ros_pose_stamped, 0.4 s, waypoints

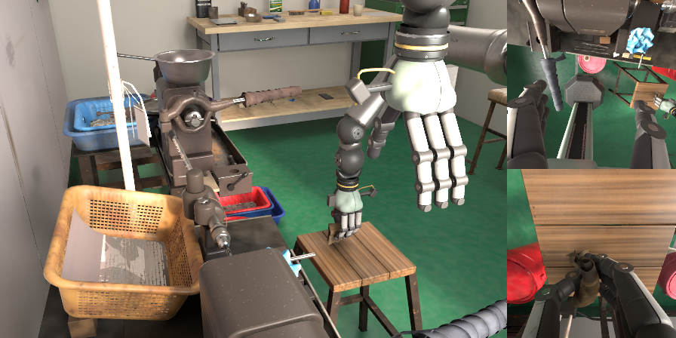R 253 -595 606, 1 0 -100, -7 100 0, 1, tips 0 -14 144, 23 -3 145, 0 5 148, -23 1 145. L 481 -64 1081, 0 0 -100, 0 -100 0, 126, tips 0 76 145, 23 -74 147, 0 -74 147, -23 -74 147. Camera 832 394 1342, -27 -86 -43, -95 31 -2
right_pose: {position: {x: 0.2533, y: -0.5945, z: 0.6061}, orientation: {x: -0.036, y: 0.999, z: 0.001, w: 0.003}}
right_gripper: {position: 0.0012}
right_thumb: {thumb_x: 0.0000, thumb_y: -0.0136, thumb_z: 0.1444}
right_index: {index_x: 0.0230, index_y: -0.0026, index_z: 0.1451}
right_middle: {middle_x: 0.0000, middle_y: 0.0053, middle_z: 0.1478}
right_ring: {ring_x: -0.0230, ring_y: 0.0008, ring_z: 0.1454}
left_pose: {position: {x: 0.4809, y: -0.0638, z: 1.0808}, orientation: {x: -1.000, y: 0.000, z: 0.001, w: 0.001}}
left_gripper: {position: 0.1261}
left_thumb: {thumb_x: 0.0000, thumb_y: 0.0758, thumb_z: 0.1449}
left_index: {index_x: 0.0230, index_y: -0.0741, index_z: 0.1465}
left_middle: {middle_x: 0.0000, middle_y: -0.0741, middle_z: 0.1465}
left_ring: {ring_x: -0.0230, ring_y: -0.0741, ring_z: 0.1465}

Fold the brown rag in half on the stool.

right_pose: {position: {x: 0.2594, y: -0.6691, z: 0.6168}, orientation: {x: -0.038, y: 0.999, z: 0.003, w: 0.029}}
right_gripper: {position: 0.0000}
right_thumb: {thumb_x: 0.0000, thumb_y: -0.0080, thumb_z: 0.1423}
right_index: {index_x: 0.0230, index_y: -0.0034, index_z: 0.1447}
right_middle: {middle_x: 0.0000, middle_y: -0.0009, middle_z: 0.1453}
right_ring: {ring_x: -0.0230, ring_y: -0.0004, ring_z: 0.1447}
left_pose: {position: {x: 0.4810, y: -0.0638, z: 1.0808}, orientation: {x: -1.000, y: 0.000, z: 0.001, w: 0.001}}
